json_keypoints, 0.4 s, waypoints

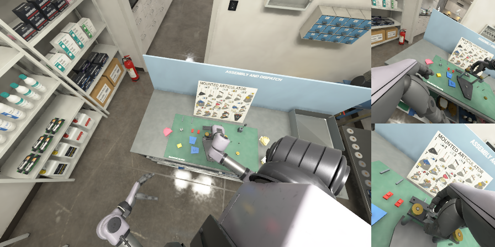R 249 -376 148, 2 0 -100, 50 -87 1, 34, tips 15 22 124, 23 71 125, 5 71 125, -11 40 65, -27 38 59. L 298 93 244, -50 -67 -55, -86 47 21, 96, tips 15 12 123, 26 -105 124, 5 -106 125, -16 -106 122, -40 -102 103. Base. Head -48 66. Camera 200 -44 962, 27 -30 -91, -74 -67 0
{"right": {"points": [246.9, -375.7, 268.3, 235.4, -353.0, 148.0, 262.3, -399.5, 148.7], "thumb": [14.9, 22.5, 124.5], "index": [22.6, 71.0, 125.2], "middle": [5.0, 71.4, 125.4], "ring": [-11.3, 40.2, 65.0], "little": [-27.1, 37.9, 59.0]}, "left": {"points": [357.9, 173.5, 310.4, 247.9, 120.7, 256.6, 347.3, 66.1, 232.1], "thumb": [15.0, 12.0, 123.1], "index": [25.9, -105.5, 124.4], "middle": [5.0, -106.2, 125.3], "ring": [-16.1, -106.3, 121.7], "little": [-39.7, -102.0, 103.2]}, "base": [0.0, 0.0, 0.000], "head": [-0.837, 1.152]}

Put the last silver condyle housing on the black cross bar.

{"right": {"points": [249.0, -375.2, 278.3, 234.2, -348.3, 158.0, 267.8, -403.0, 158.8], "thumb": [14.9, 15.5, 124.5], "index": [23.6, 78.0, 125.2], "middle": [5.0, 78.4, 125.4], "ring": [-11.3, 40.2, 66.0], "little": [-27.3, 38.0, 58.8]}, "left": {"points": [358.1, 173.3, 310.2, 248.2, 120.5, 256.4, 347.6, 65.9, 232.0], "index": [25.9, -105.4, 124.4]}, "base": [0.2, 0.1, 0.000]}
